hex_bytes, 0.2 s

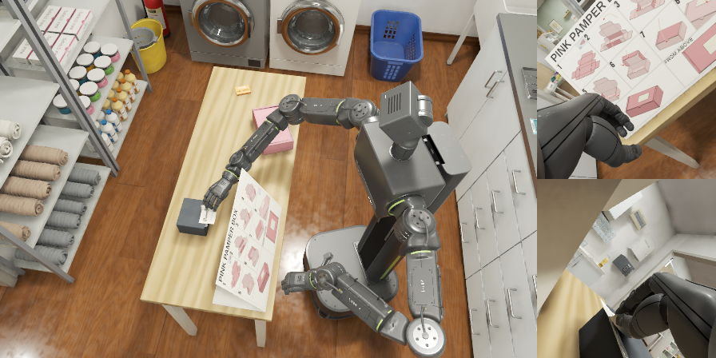R -194 1348 685, -42 74 -52, -35 -66 -66, 0, tips 13 35 103, 18 43 105, 3 42 104, -11 57 105, -25 64 93. L 98 1315 385, -1 100 0, 99 1 -14, 20, tips 12 -23 105, 17 -55 106, 3 -55 105, -11 -56 103, -23 -58 92. Base. Camera 1448, 1 86 52, 100 -1 0

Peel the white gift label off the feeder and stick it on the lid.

7F88477B37F4803804FEF800800800800800800800800800800800800800800800800800800800800800C11800800800800800800800800800800800800800800800800800800
